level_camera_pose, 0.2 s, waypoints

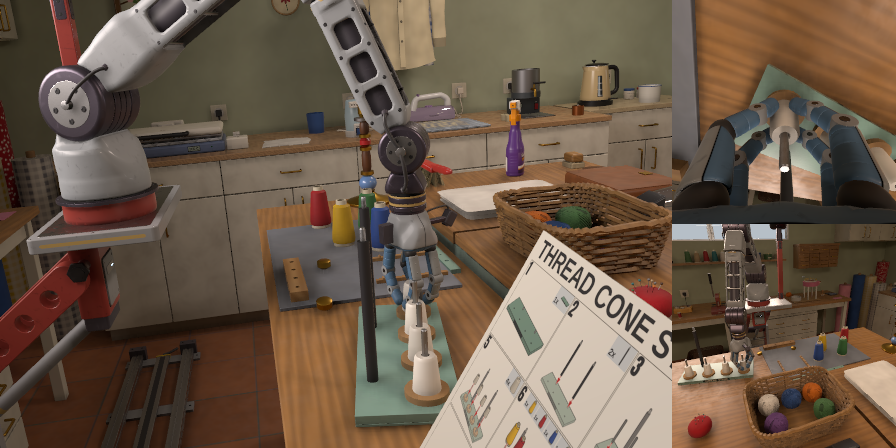R 96 408 969, 0 100 0, 45 0 -89, 10, tips 19 -12 145, 18 14 146, -18 11 146, -18 -12 146. Base. Camera 458, -2 27 96, 100 8 0
R524602492500600500545500411010t500500500i500500500m500500500r500500500 B500500500

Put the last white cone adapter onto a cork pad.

R524602492500600500545500411049t499479501i500519501m500521501r500478501
